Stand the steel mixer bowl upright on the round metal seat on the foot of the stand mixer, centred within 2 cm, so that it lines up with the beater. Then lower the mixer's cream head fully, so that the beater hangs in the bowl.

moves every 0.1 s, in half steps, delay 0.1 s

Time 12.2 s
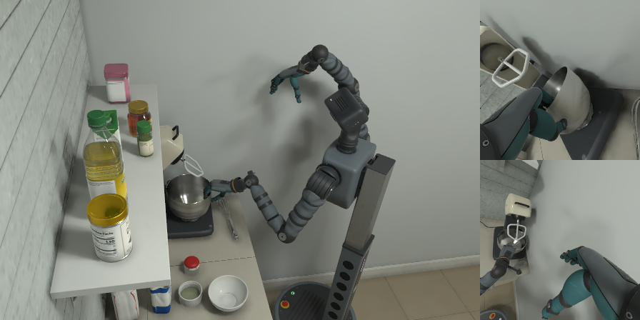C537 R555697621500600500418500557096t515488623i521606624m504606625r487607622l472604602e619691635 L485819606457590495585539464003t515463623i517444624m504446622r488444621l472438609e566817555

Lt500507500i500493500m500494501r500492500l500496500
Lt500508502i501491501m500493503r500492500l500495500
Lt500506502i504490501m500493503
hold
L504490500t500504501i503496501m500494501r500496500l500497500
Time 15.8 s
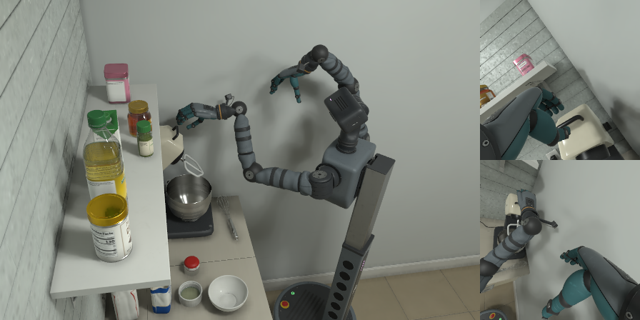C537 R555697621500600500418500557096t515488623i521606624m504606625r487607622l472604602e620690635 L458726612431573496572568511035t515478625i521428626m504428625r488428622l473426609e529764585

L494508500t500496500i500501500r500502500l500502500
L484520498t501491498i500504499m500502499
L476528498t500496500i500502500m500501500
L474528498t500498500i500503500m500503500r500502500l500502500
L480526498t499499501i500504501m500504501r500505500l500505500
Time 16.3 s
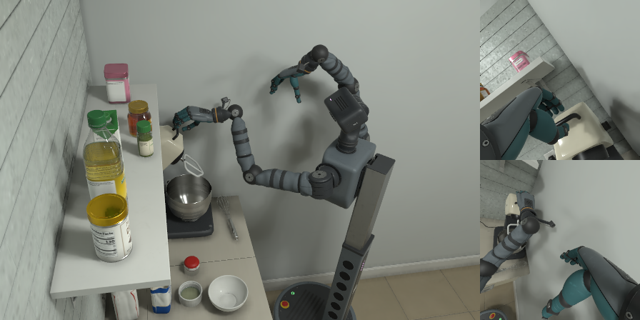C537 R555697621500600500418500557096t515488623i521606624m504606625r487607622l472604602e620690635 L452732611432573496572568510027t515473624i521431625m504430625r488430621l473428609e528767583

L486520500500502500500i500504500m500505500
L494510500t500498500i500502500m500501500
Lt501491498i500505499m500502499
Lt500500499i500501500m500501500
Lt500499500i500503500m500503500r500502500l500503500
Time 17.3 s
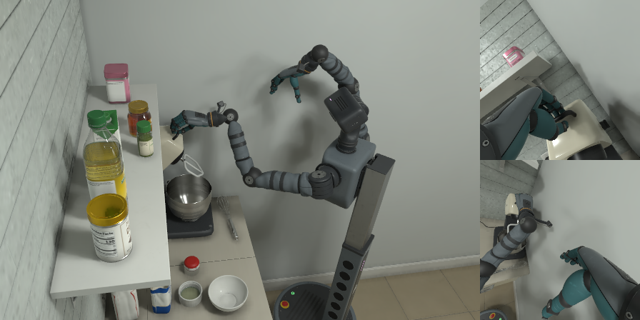C537 R555697621500600500418500557096t515488623i521606624m504606625r487607622l472604602e620690635 L450735611432573497572568510007t515464624i521444626m504442625r488442622l473440609e528768582

Li500506500m500505500r500505500l500505500
Lt500496500m500505500r500505500l500505500
Lt499500500i500501499m500505500r500505500l500504500
Lt500496498i500505498m500500499r500501500l500506500
Lt501487496i499509497m500501499r500502499l500501500
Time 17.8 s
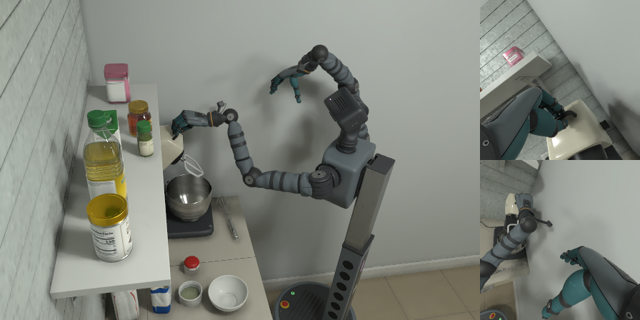C537 R555697621501600500418500557096t515488623i521606624m504606625r487607622l472604602e620690635 L450734611432573497572568510001t515463625i521446626m504447625r487447622l472446610e528768582

Lt502479492i499512496m500503498r500503498l501502499
L508502502t502478491i499513495m500504498l501503499
L520508504502500502500i499514494l501503499
L536520508500500504500r501504499
L554534511500500506500
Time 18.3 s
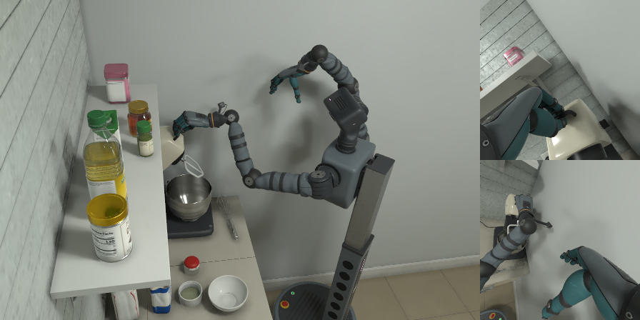C537 R555697621501600500418500557096t515488623i521606624m504606625r487607622l472604602e620690635 L453737611431572496571569509000t515460624i521447626m504448624r487447622l472445610e529772582

L564544513500500508500t502480492
L566552515500500508500
L564558515500500508500
L562564515500500508500
L560566515500500508500e532562476
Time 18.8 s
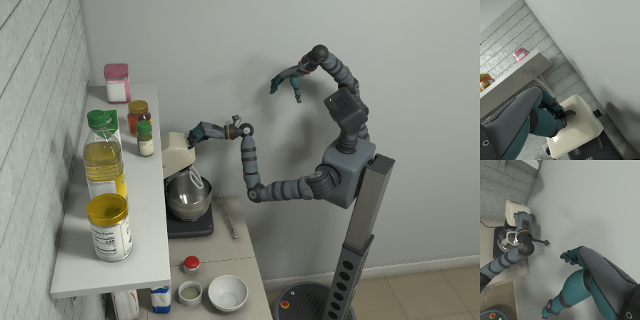C537 R555696621501600500418500557096t515488623i521606624m504606625r487607622l472604602e620690635 L470753614425565494565576509000t515461624i520448625m504448624r487448622l472446609e536790579

L554570515500502508500
L550572516500502508500
L546576516502502508500
L542576516502502508500i500512495l503502499
L536572516500502508500
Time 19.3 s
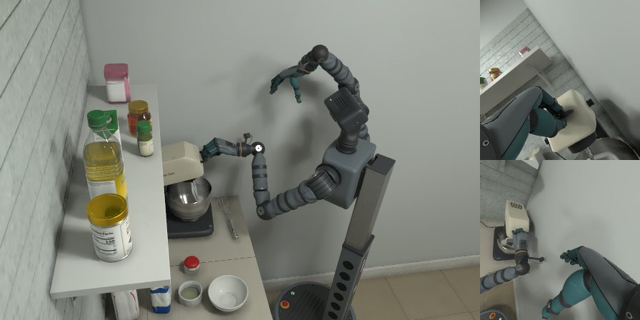C537 R555696621501600500418500557096t515488623i521606624m504606625r487607622l472604602e620690636 L480771615420560493559580508000t514461624i521448625m504448624r487448622l471447609e547805570

L528564514500502506500
L522550514502504504500e520520476
L518536514502504504500t504479491i498511496m501501500l503500500
L514526512
L512520512
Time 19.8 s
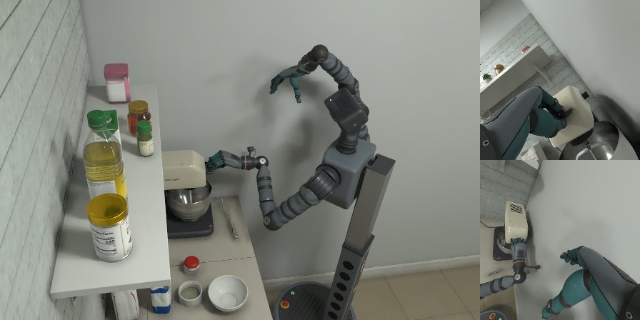C537 R555696621501600500418500557096t515488623i521606624m504606625r487607622l472604602e620690636 L483784616417556492555583507000t514461624i522448626m504449624r487448622l472446609e552810565

L512516512502504502500
L512516512
L512514512502504500500
L510512512t505481492i498514494m500502499r501504498l504503498
hold
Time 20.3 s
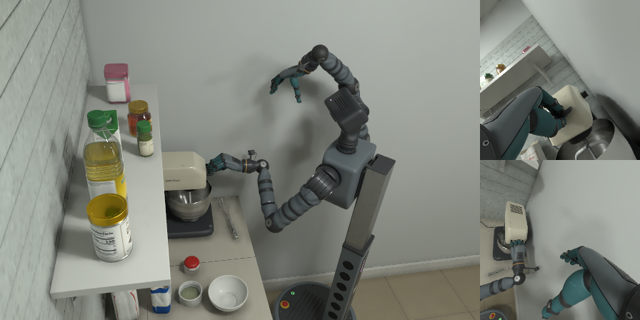C537 R555696621500600500418500557096t515488623i521606624m504606625r487607622l472604602e620690636 L484786616416554492554584507000t514458623i521446626m505448625r488447622l472442609e554811564

hold
L510508512t504487495i499512496r500504498l503502499
L512506512t501496499i500504499m500501500r500501500l501501500
L512504512t500501500i501500500m500499500r500499500l500500501
L514500512t500502500i501500500m500499500r500499500l500499500
L516498510t500502500i500500499m500498499r501499499l501499500
L516496510t500503500i499501499m500499499r501499499l502498499
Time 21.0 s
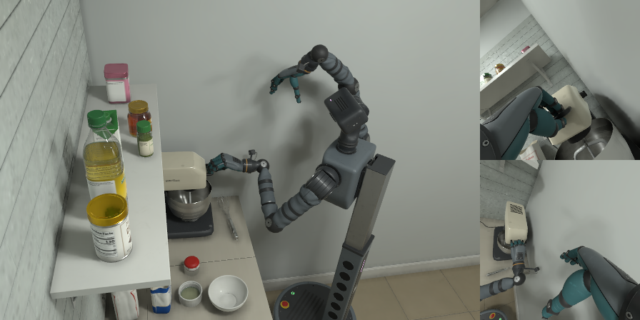C537 R555697621501600500418500557096t515488623i521606624m504606625r487607622l472604602e620690636 L485786617417555493555583507002t514460623i521441628m504445626r487443623l470440610e554811564

L520494508t500506500i499496498m500496498r500495499l501496500
L524492508t500503500i500499498m500499498r500498499l501498500
L536486510t501508501i500496497m500495498r501495497l501493500
L548482510500502500500t501512501i500492497m500492498r501491497l500490500
L562478513500502496500t501517501i500486498m500486498r501485498l500488500e504500520
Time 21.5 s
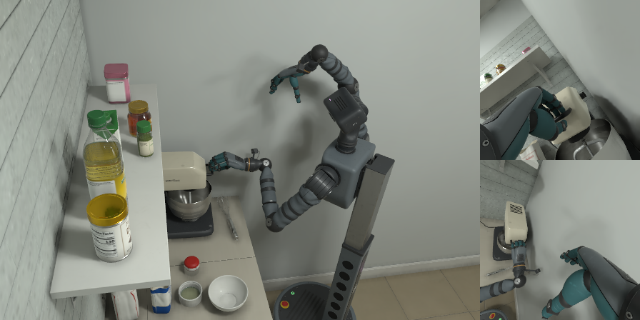C537 R555696621500600500418500557096t515488623i521606624m504606625r487607622l472604602e620690635 L490784619417555494555583507016t515467624i521436625m504436625r488436621l472434609e556812566

L570472517500504492500t500518500i500484500m500483500r500484500l500484500e500494532
L572472523498506486500t500512500i500490502m500490501r500490501l501489500e508494546
L568476527498508482500e515494558
L554480527498508484500i500500501
L536488520498508488500
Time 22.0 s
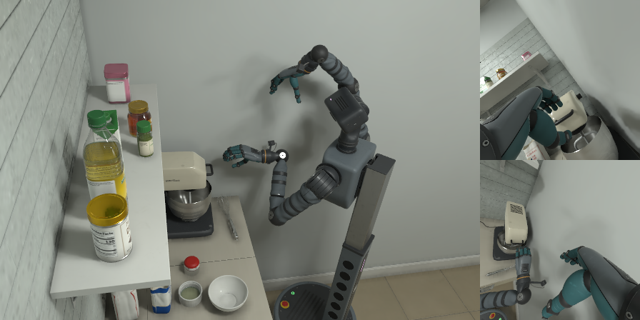C537 R555697621501600500418500557096t515488623i521606624m504606625r487607622l472604602e619691635 L508778624423564498564577503052t515486624i521419626m504420625r488419621l472417610e558811578

L518494510
hold
L502500498500500498500
hold
L502498500
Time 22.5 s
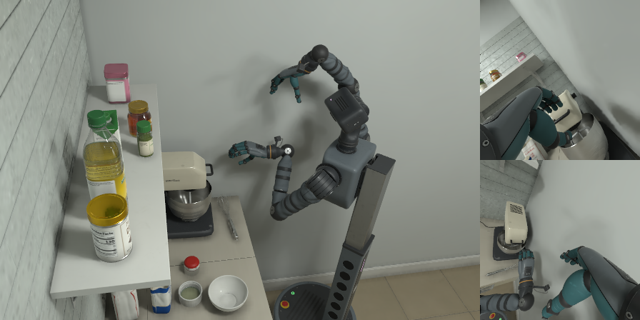C537 R555697621500600500418500557096t515488623i521606624m504606625r487607622l472604602e619691635 L511777626426568499568574500052t515487624i521419626m504420625r488419622l473417610e559810580

hold
hold
hold
hold
hold
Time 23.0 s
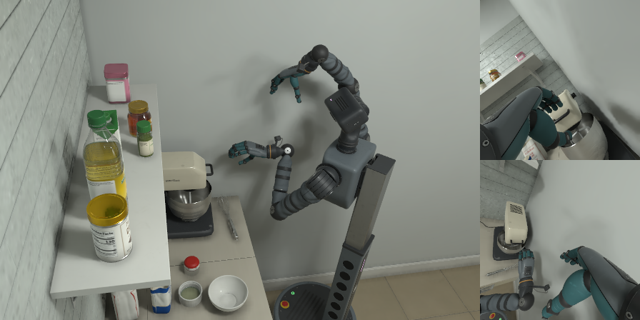C537 R555697621500600500418500557096t515488623i521606624m504606625r487607622l472604602e619691635 L511777626426568499568574500052t515487624i521419626m504420625r488419622l473417610e559810580

hold
hold
hold
hold
hold
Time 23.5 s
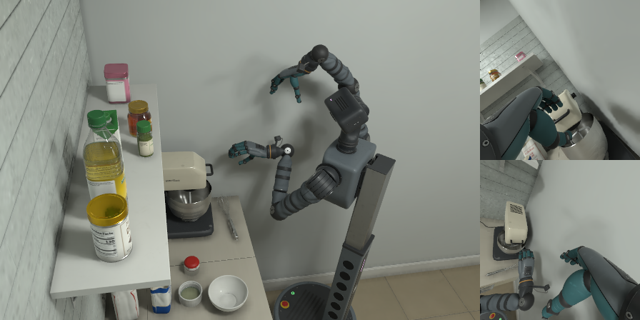C537 R555697621500600500418500557096t515488623i521606624m504606625r487607622l472604602e619691635 L511777626426568499568574500052t515487624i521419626m504420625r488419622l473417610e559810580

done
